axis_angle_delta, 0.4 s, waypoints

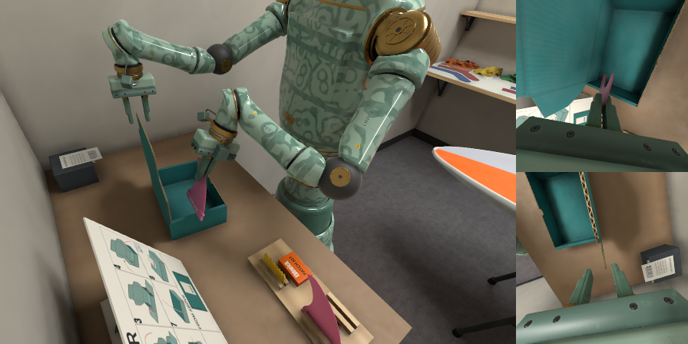R 588 -120 1025, 1 4 -100, 100 10 1, 34. L 467 119 959, 45 5 -89, -89 -9 -45, 4. Base. Camera 585 665 1422, -36 -69 -62, -91 40 8

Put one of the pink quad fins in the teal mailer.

right position: 0.0 0.0 0.0
left position: 1.5 -13.0 -3.0; rotation: 0.06 -1.00 -0.05 11.0; gripper: 0.6
base: 0.0 0.0 0.0
